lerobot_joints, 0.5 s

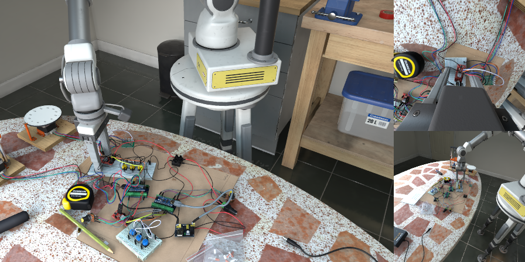R joints 0 66 56 101 -67 58 111, 399 303 28, -2 -5 -100, -41 -91 5, 46. Torso joints 265. Camera 313 984 625, -18 -77 -62, -97 22 1
{"j1.pos": -0.4, "j2.pos": 66.4, "j3.pos": 56.2, "j4.pos": 100.8, "j5.pos": -67.4, "j6.pos": 57.5, "j7.pos": 110.8, "grip.pos": 57, "t1.pos": 264.5}

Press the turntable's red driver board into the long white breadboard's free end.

{"j1.pos": -1.5, "j2.pos": 67.3, "j3.pos": 56.5, "j4.pos": 97.9, "j5.pos": -63.6, "j6.pos": 60.7, "j7.pos": 110.9, "grip.pos": 40, "t1.pos": 264.5}
